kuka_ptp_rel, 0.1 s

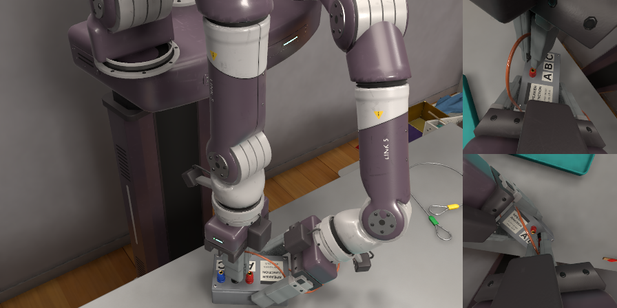R joints 9 19 61 97 -7 2 -15, 318 -232 892, 1 -1 -100, 21 -98 1, 7. L joints -34 94 -12 70 -123 -59 32, 336 -191 848, -54 -50 -67, -67 74 -1, 74. Torso joints 818. Camera 663 -593 1527, -54 55 -64, 71 71 0

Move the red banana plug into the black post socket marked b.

R: PTP_REL {A1 -0.03, A2 -0.55, A3 0.02, A4 0.37, A5 -0.04, A6 0.11, A7 0.04}
R: GRIP(20.0)
L: PTP_REL {A1 -0.07, A2 -0.50, A3 0.04, A4 0.52, A5 -0.11, A6 0.12, A7 -0.13}
L: GRIP(88.6)
